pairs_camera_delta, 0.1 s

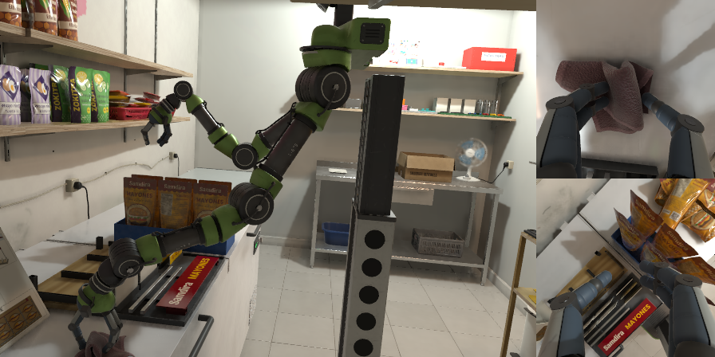R -454 -148 1685, -34 82 46, 73 -7 68, 38, tips 0 -28 146, 12 27 147, -12 27 147. L -430 412 1049, -6 99 8, -100 -6 2, 44, tips 0 31 145, 12 -31 147, -12 -31 147. Base. Camera 1477, 6 -98 -17

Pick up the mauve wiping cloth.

R: position x=+0 y=+0 z=+0 grip=+1 thumb thumb_x=+0 thumb_y=+0 thumb_z=+0 index index_x=+0 index_y=+0 index_z=+0 middle middle_x=+0 middle_y=+0 middle_z=+0 | L: position x=+0 y=+0 z=+0 grip=-9 thumb thumb_x=+0 thumb_y=-5 thumb_z=+0 index index_x=+0 index_y=+5 index_z=+0 middle middle_x=+0 middle_y=+5 middle_z=+0 | base forward=+0 left=+0 turn_left=+0.0
